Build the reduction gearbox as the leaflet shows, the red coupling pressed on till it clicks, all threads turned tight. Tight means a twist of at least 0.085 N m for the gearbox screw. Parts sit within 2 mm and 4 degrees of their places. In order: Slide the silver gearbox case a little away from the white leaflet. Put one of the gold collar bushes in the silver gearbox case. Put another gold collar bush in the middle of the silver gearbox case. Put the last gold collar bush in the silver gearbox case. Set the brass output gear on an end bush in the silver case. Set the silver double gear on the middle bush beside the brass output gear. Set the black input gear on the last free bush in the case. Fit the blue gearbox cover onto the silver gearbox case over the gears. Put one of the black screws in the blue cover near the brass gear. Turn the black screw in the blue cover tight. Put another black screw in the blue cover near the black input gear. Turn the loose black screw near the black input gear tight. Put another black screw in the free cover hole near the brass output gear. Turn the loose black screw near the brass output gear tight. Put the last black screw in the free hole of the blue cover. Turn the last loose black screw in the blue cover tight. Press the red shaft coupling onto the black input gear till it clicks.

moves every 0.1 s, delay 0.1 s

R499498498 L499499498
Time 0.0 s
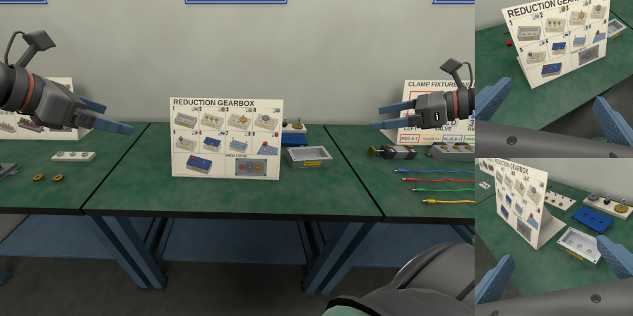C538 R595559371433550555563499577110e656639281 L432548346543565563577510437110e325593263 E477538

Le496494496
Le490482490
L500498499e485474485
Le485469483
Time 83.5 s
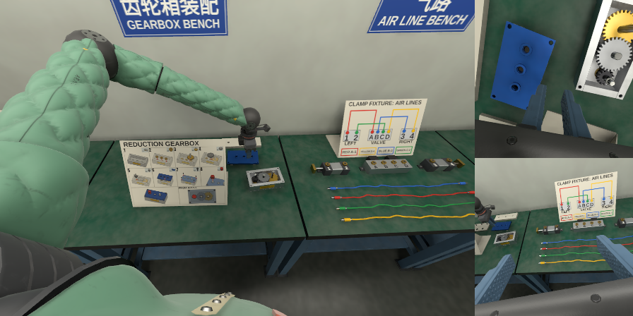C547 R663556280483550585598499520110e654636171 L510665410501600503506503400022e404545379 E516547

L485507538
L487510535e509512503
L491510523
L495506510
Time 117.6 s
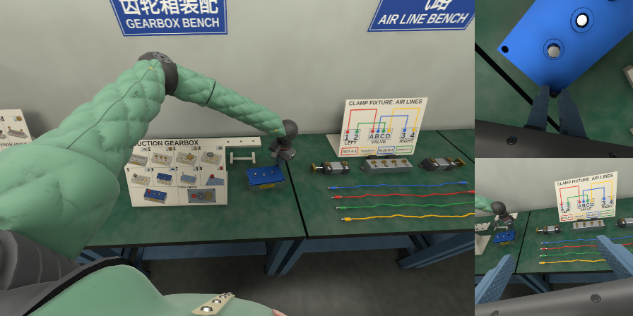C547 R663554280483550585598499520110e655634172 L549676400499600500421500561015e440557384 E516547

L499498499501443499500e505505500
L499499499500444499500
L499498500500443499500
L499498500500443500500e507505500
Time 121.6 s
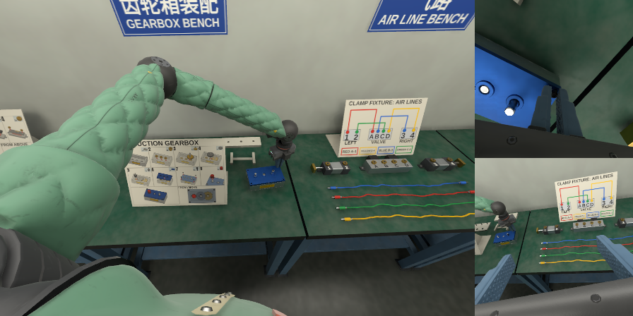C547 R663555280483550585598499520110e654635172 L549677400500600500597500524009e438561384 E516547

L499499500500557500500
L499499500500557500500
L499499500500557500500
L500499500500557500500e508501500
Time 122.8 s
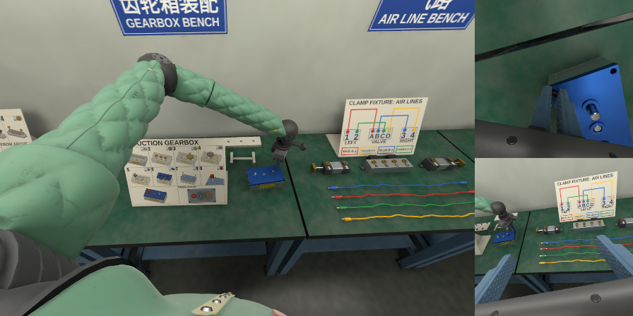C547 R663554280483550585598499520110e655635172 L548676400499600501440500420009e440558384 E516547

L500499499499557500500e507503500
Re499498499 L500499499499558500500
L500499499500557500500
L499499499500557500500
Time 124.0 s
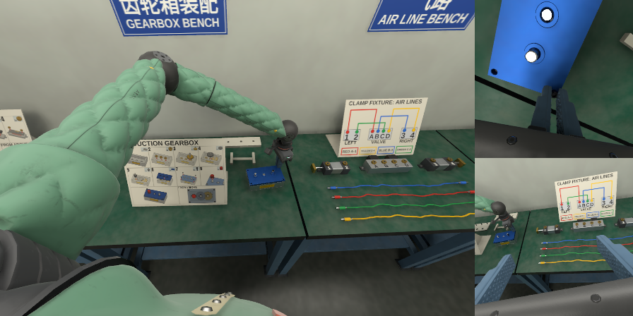C547 R663555280483550585598499520110e654635171 L548677400500600500474499597009e440558384 E516547

hold
L499499499500500500510
L499499499500500500506
hold
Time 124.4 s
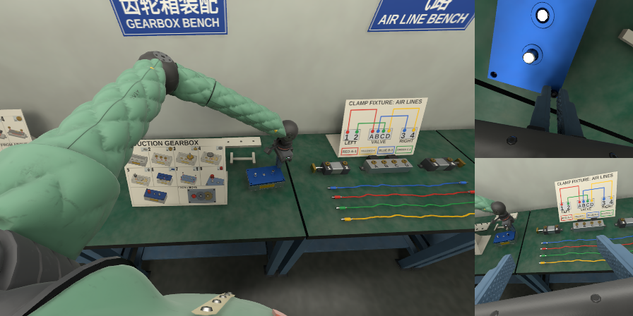C547 R663555280483550585598499520110e654635171 L549677400499600500475499597019e440558384 E516547

hold
L498498499500496500500
L498498499500477499500
L499498500500457499500e506504500
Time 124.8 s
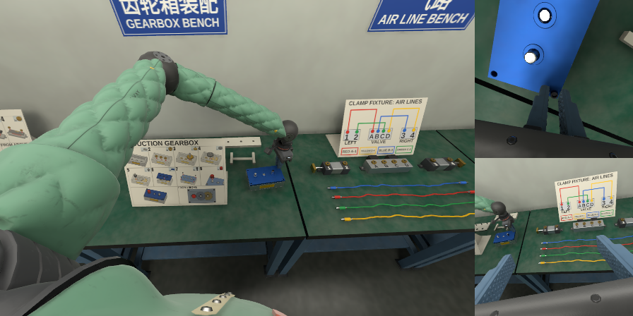C547 R663555280483550585598499520110e654635171 L548677400500600500462500593015e440558384 E516547

L499499500500446500500
L499499499500443500500
L499499499500443500500
L499498499500443500500e506503500
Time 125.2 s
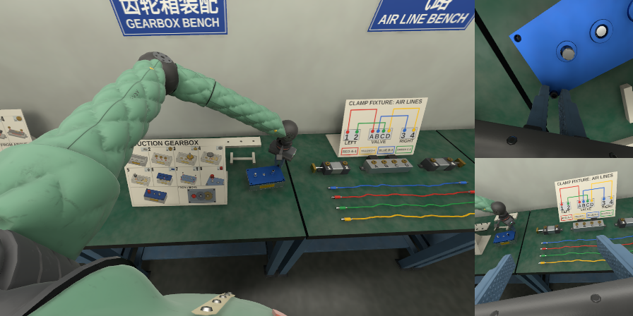C547 R663555280483550585598499520110e654635171 L548677400500600500407500537015e439559384 E516547

L499498499500444500500
L499499499501444500500
L499499500501444500500
L499498499500445499500e505505500
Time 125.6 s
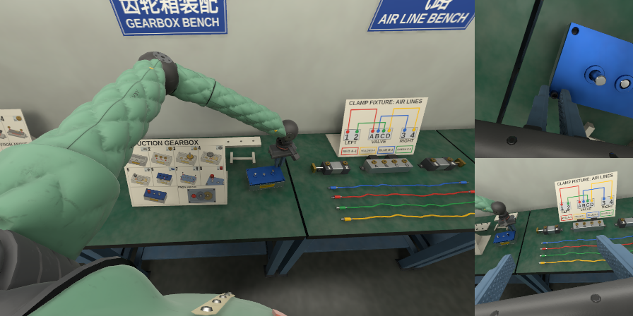C547 R663554280483550585598499520110e655635171 L549677400499600500409499459015e440558384 E516547

L498498499500443499500
L498499499500443500500
L499499499500443500500
L499499499501443500500e506504500
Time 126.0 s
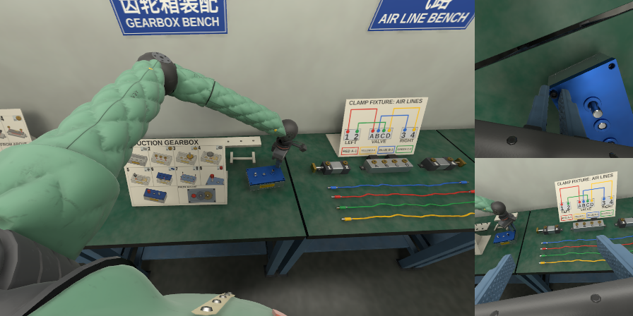C547 R663554280483550585598499520110e655634171 L549676400500600500467500405015e439559384 E516547

L499499499501443500500
L499498499500444500500
L499498500500444500500
L498499500500443500500e504504499
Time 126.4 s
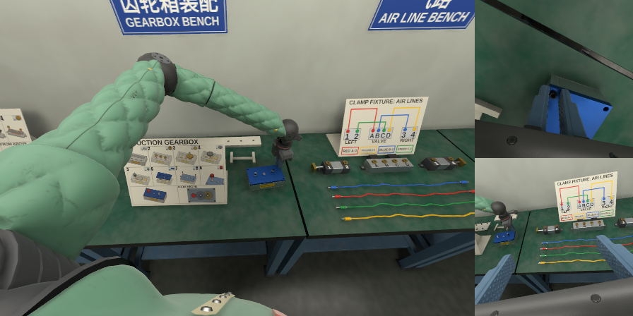C547 R663554280483550585598499520110e655634172 L548676400500600500547500412015e439559384 E516547

Re498498500 L498499499501444500500
L499498499501444500500
L499500498500443500500e506507500
L500497500500443499500
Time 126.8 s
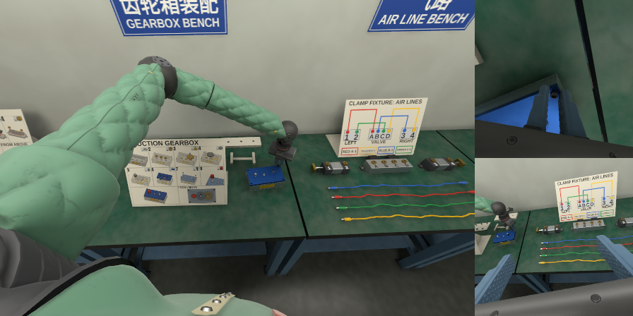C547 R663555280483550585598499520110e655635171 L549677400499600500597500474015e439560384 E516547

L499498500501444500500
L498499499500443500500
L499498499500443500500e506504500
L498499499500443500500
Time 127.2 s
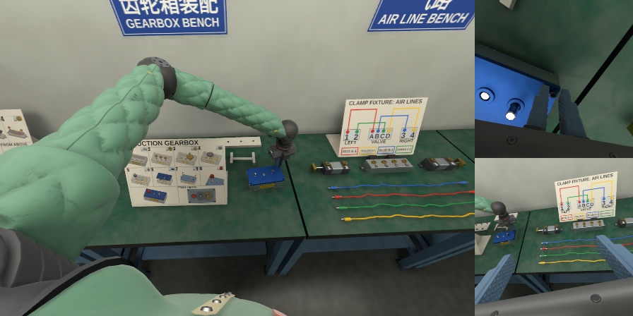C547 R663554280483550585598499520110e655635171 L548677400500600500585500553015e438561384 E516547

L499498499501444500500
L499498500501443500500
L499499500500454500500
L498499500500474500500
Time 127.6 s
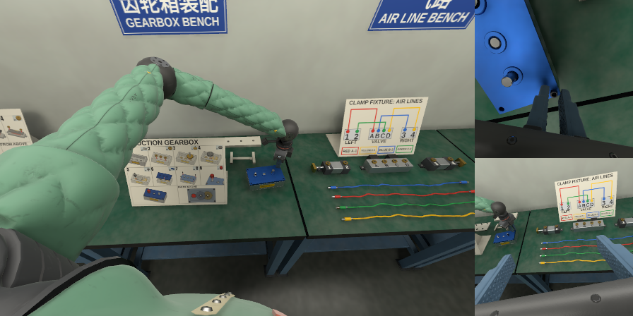C547 R663554280483550585598499520110e655634172 L549676400499600501532500595015e438561384 E516547

hold
L499498499
hold
L499499499500500499485
hold
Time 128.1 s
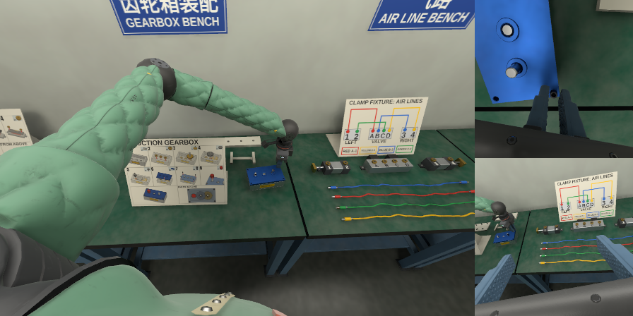C547 R663554280483550585598499520110e655634172 L549676400499600500519500598015e437562384 E516547

hold
L499498499
L499498499500511500500e508500500
L499498499500532500500
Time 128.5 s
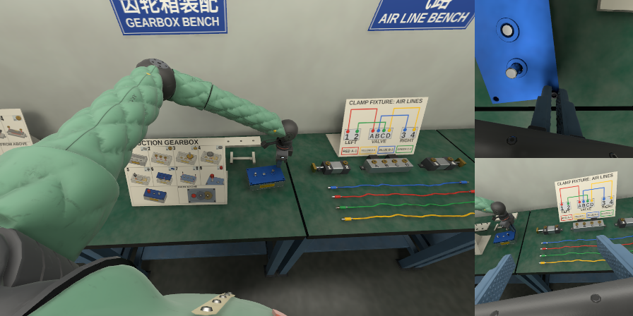C547 R663554280483550585598499520110e655634172 L548676400500600500520500598009e437562384 E516547

L499498499500548500500
L499498499500556500500e507501500
L499498499500557500500
L499498499500557500500
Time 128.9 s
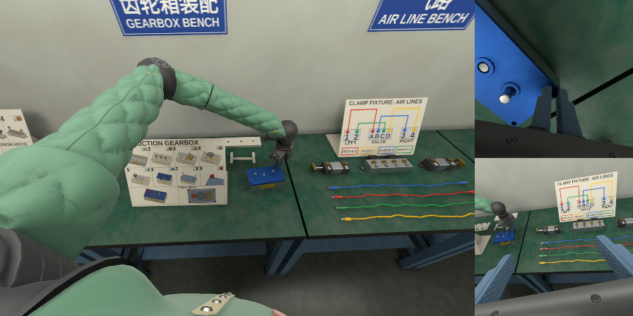C547 R663555280483550585598499520110e654635171 L548677400500600500584500555008e438562384 E516547

L499498499500556500500e507501500
L499498500500557500500
L499498500500557500500
L499498500500556500500e507501500
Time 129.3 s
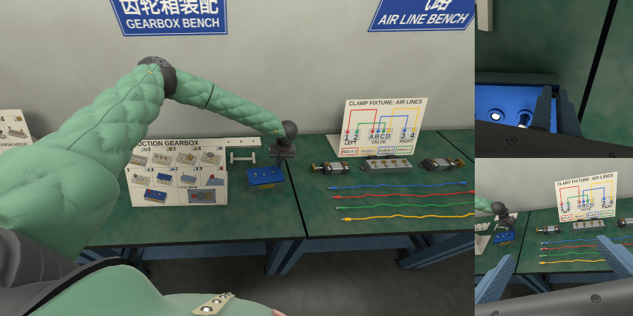C547 R663555280483550585598499520110e654635171 L548677400500600500597500477008e438561384 E516547

L499498500500556500500
L499498499500558500500
L500498499500557500500
L500498499500557500500e508500500
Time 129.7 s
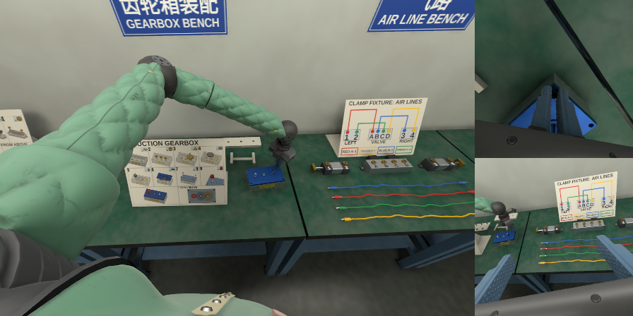C547 R663555280483550585598499520110e654635171 L548677400500600500549500413008e439560384 E516547

L500498499500556500500
L500498499500557500500
L499498499500556499500
L499498499500556499500e505501500
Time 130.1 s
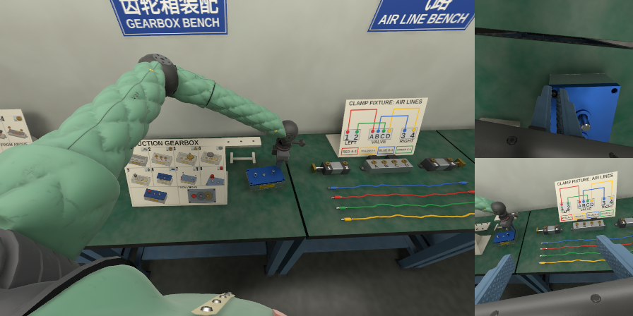C547 R663555280483550585598499520110e654635171 L548677400499600500472500404008e439560384 E516547

L499498499500557500500
L500498499500556500500
L500498499500557500500
L499498499499557500500e508502500
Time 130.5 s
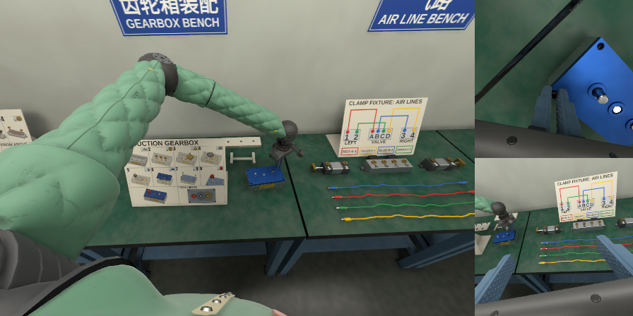C547 R663555280483550585598499520110e654635171 L548677400500600501411500455008e439559384 E516547

L499497499499557500500
L499497499500556500500
L499497499500557500500
L499497499500556500500e507502500
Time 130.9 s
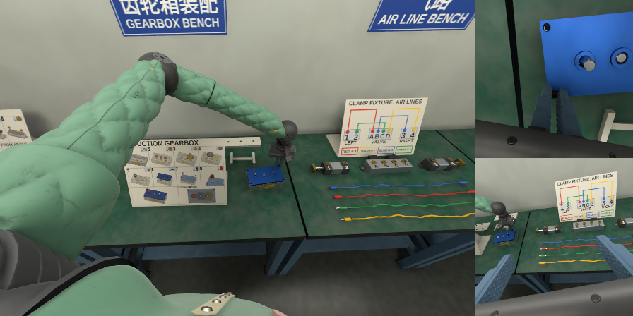C547 R663555279483550585598499520110e654635171 L548677400500600500406500534008e439559384 E516547

L499497499500557500500
L499497499500557500500
L499497499500555500500
L499497499500539500500e507501500
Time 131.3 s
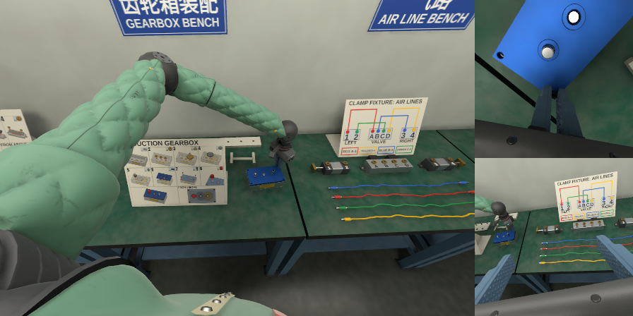C547 R663555279483550585598499520110e654635171 L548677400500600500461500592008e439558384 E516547

L499497499500516500500
hold
hold
L499497499500500500510
L499497499500500500506
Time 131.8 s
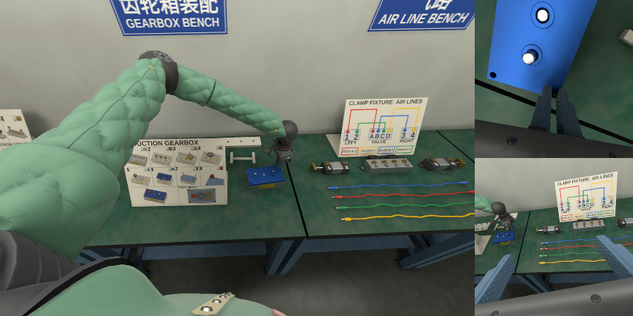C547 R663555279483550585598499520110e654635171 L548677400500600500474500597008e440557384 E516547

hold
hold
L498499500500499500500
L498499500500482500500
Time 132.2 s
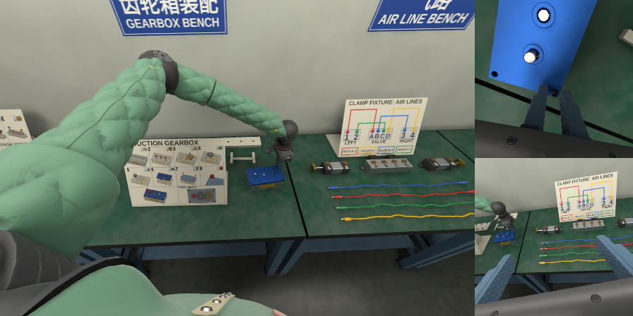C547 R663555279483550585598499520110e654635172 L549677400500600500474500597018e440557384 E516547

L499499499500460500500
L499499499500447500500
L499499499501443500500e506505500
Re501498500 L499499499501443500500
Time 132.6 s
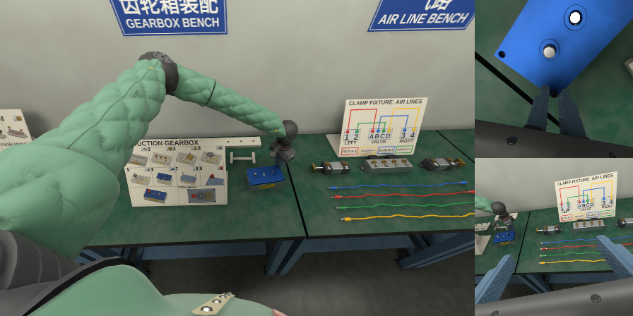C547 R663555280483550585598499520110e655635171 L548677400499600500426500568014e440558384 E516547

L499498499500443499500
L499497500500443499500
L498500499500443500500
L499499499500443500500e507503500
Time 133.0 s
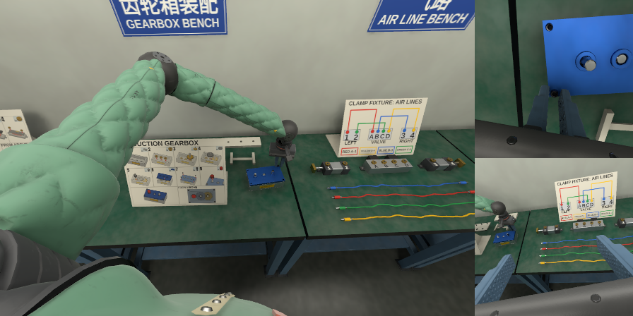C547 R663555280483550585598499520110e654635171 L548677401500600500400500503014e439558384 E516547

L499499499500442500500
L499498499501444500500
L499498499501443500500
L499498499500443499500
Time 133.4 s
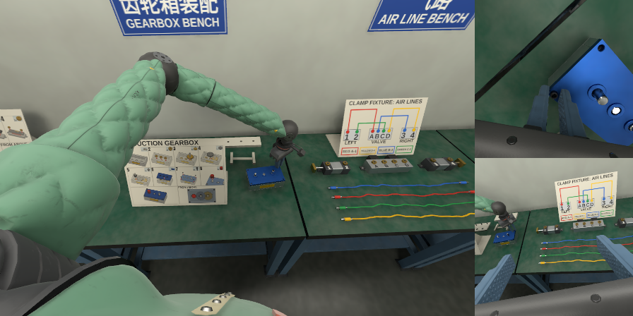C547 R663555280483550585598499520110e654635171 L548677400499600500437500422014e440558384 E516547

L498499499500443499500e505505500
L498499499500442500500
L499498499501443500500
L499498499501443500500
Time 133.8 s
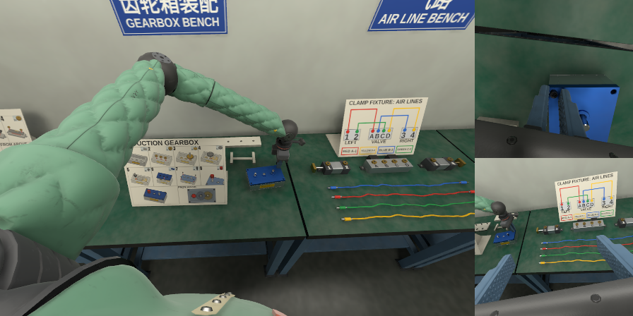C547 R663554280483550585598499520110e655635171 L548677400500600500503500400014e439558384 E516547

L499499499500444500500
L499499500500443500500e504505499
L499499500500443500500
L499498500501444500500
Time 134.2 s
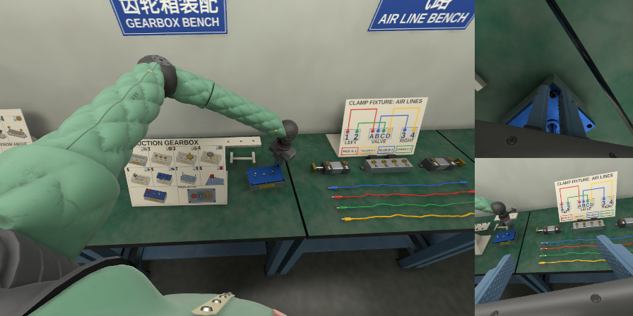C547 R663555280483550585598499520110e654635171 L548678400500600500582500442014e439561384 E516547

L498500499500443500500e504506500
L499498499500442499500
L499498499500444500500
L499497499501443500500e506504500
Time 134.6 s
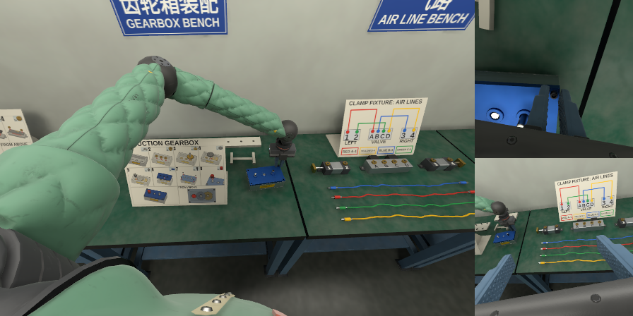C547 R663554280483550585598500520110e655635171 L549677400500600500598500521014e438561384 E516547

L499498499501444500500
L499499499500444500500
L498499500500444500500e503508499
L498499500500450500500
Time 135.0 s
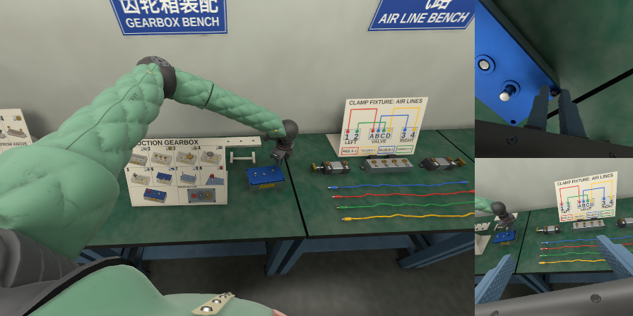C547 R663554280483550585598499520110e655634171 L549676400500600500561500579014e438561384 E516547

L499498499500470500500
L499499499500489500500
L499498499
hold
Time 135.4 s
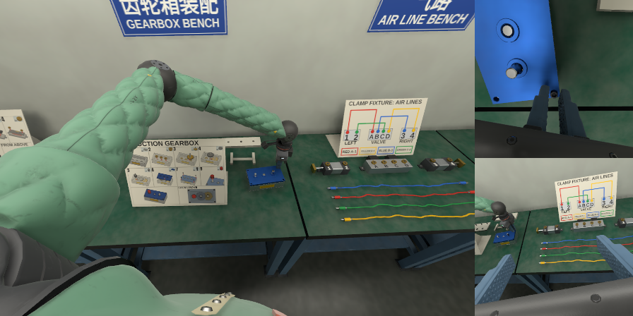C547 R663555280483550585598499520110e654635171 L549677400499600500519500598014e437563384 E516547

L499499499500500500486
hold
hold
hold
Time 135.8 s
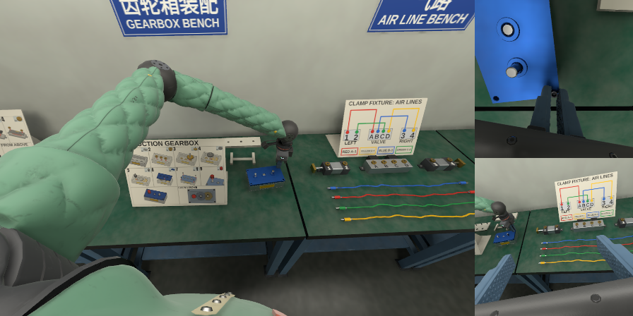C547 R663555280483550585598499520110e654635171 L549677400499600500519500598009e437563384 E516547

L498498499500507499500e505501500
L498498499500527499500
L498498499500546500500
L498498499500556500500e507500500
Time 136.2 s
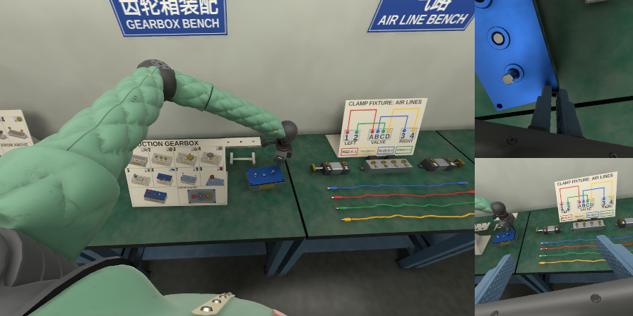C547 R663555280483550585598499520110e654635171 L548678400500600500551500586009e437563384 E516547

L499499500500557500500
L499499500500557500500
L499499500500556500500e507501500
L499499500500556500500
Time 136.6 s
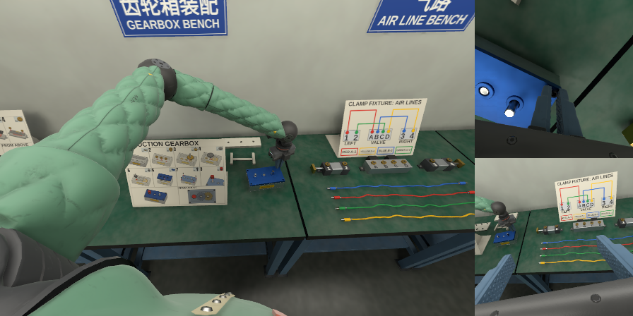C547 R663555280483550585598499520110e654636171 L549678400500600500598500522009e438562384 E516547

L499499500501557500500
L499499500501556500500e506500500
L499499500500557500500
L500499500500557500500
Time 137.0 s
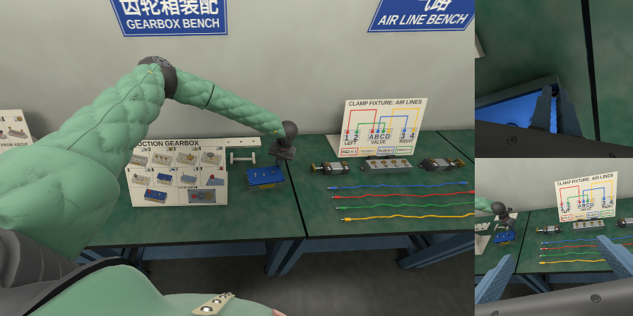C547 R663555280483550585598499520110e654635171 L548677400499600500583501444009e439560384 E516547

L500499500500557500500e508502500
L500499500500557499500
L500499500500557499500
L500499499500557500500e507502500
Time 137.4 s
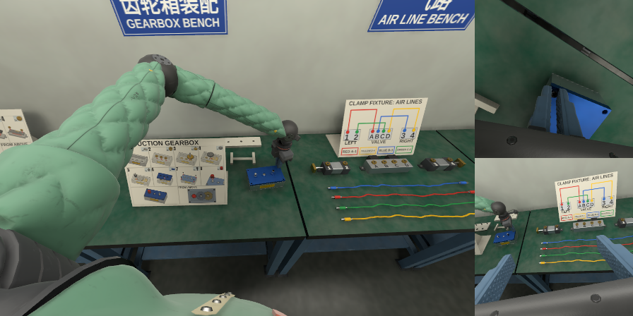C547 R663555280483550585598499520110e655635171 L548677401500600500515500401009e439560384 E516547

L500499499500556500500
L500499499500556500500
L500499499500556499500e507502500
L500499499499557499500
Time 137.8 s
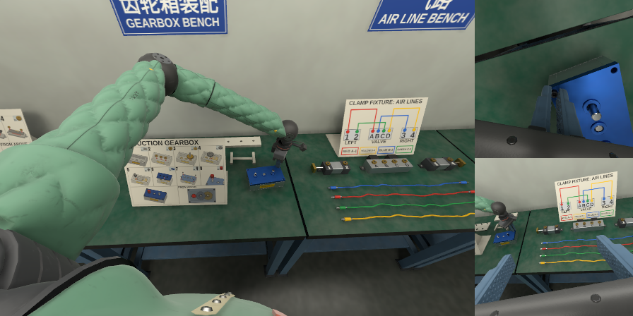C547 R663554280483550585598499520110e655635171 L548677401499600501439500421009e440559384 E516547

L500499499499557500500
L500499499500557500500
L500499498500556500500e508501500
L500499498500556500500
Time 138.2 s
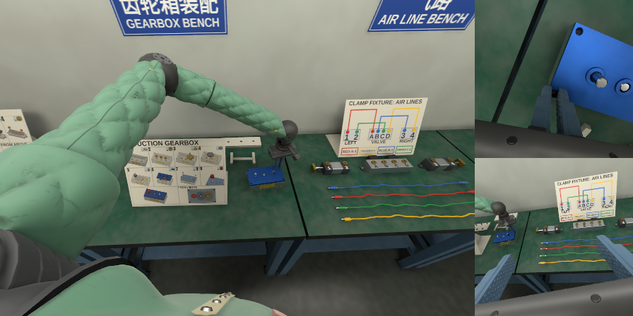C547 R663555280483550585598499520110e655635171 L548677401499600500400500490009e440558384 E516547

L499499498500557500500
L499499498499556500500
L499499498499556500500e507505500
L499499498499557500500
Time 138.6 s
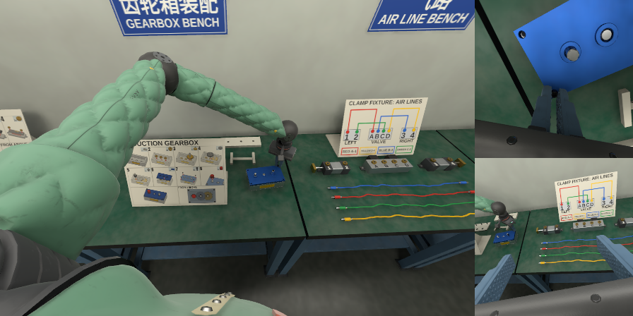C547 R663555280483550585598499520110e655635171 L548677400500600500425500566009e440558384 E516547

L499499498500557500500
L499499499500543500500
L499499499500521500500
hold
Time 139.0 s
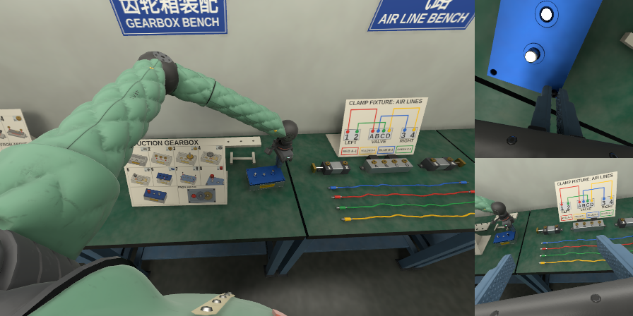C547 R663554280483550585598499520110e655635171 L549677400500600500474499597009e440558384 E516547

hold
L498499499500500500510
L498499499500500500506
hold
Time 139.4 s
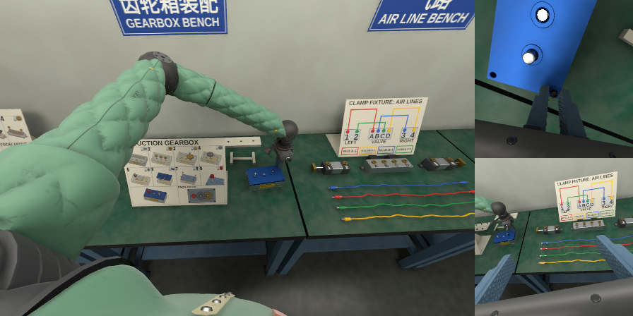C547 R663554280483550585598499520110e655635171 L548677400500600500475500597019e440558384 E516547

hold
hold
hold
L499498499500495500500e508500500
L499498499500475500500
